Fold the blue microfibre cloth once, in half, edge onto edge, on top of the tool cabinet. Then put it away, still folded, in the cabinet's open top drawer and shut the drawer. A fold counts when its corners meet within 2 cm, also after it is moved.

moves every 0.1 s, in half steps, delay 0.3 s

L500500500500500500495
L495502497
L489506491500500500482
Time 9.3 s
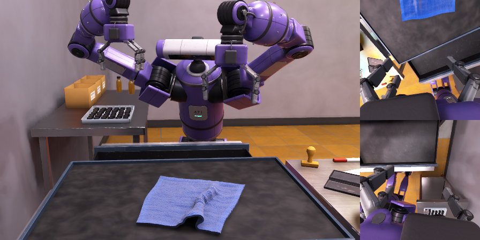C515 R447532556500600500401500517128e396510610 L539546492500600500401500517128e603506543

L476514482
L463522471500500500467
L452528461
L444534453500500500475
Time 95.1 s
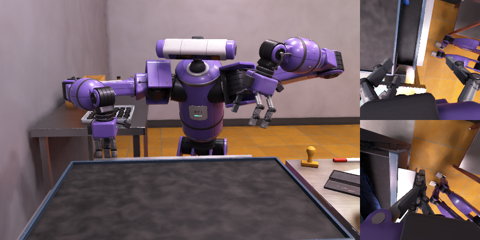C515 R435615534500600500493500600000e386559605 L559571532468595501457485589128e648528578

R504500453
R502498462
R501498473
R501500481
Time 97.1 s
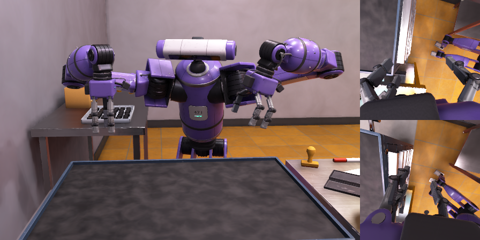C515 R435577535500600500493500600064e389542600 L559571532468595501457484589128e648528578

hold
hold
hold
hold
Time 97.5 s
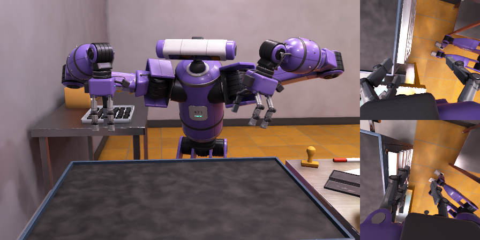C515 R435576535500600500493500600064e389542600 L559571532468595501457484589128e648528578

hold
hold
hold
hold
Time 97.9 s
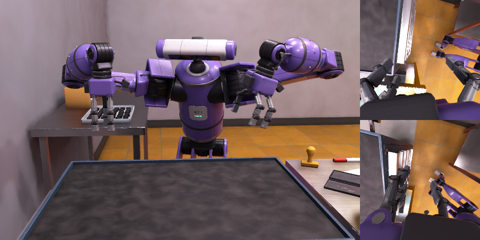C515 R435576535500600500493500600064e389542600 L559571532468595501457484589128e648528578

done
